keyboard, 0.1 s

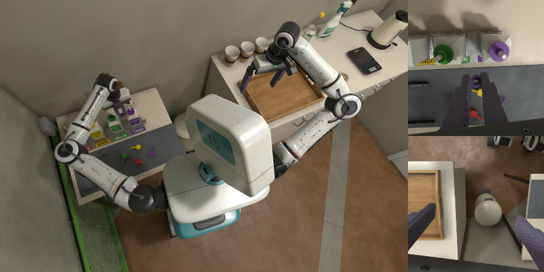R 306 710 533, 0 100 0, -96 0 -29, 128. L -300 1007 528, 0 100 -1, 86 0 52, 16. Base. Camera 1231, 11 91 39, 99 -12 0

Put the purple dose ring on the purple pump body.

L> d6 r9 w13 x4
